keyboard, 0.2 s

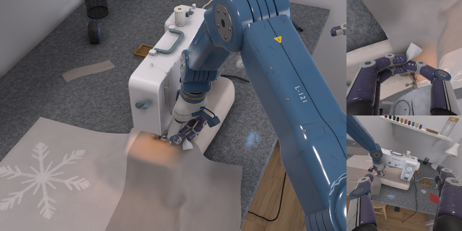R 327 548 905, -89 29 35, 27 -28 92, 126, tips 0 -75 146, 12 74 147, -12 74 147. L -12 878 850, -16 99 4, -72 -9 -69, 0, tips 0 8 130, 12 -3 131, -12 -2 131. Camera 1732, -3 69 73, 100 4 0

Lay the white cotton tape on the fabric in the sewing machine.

L> d8 f6 s4 k1 l2
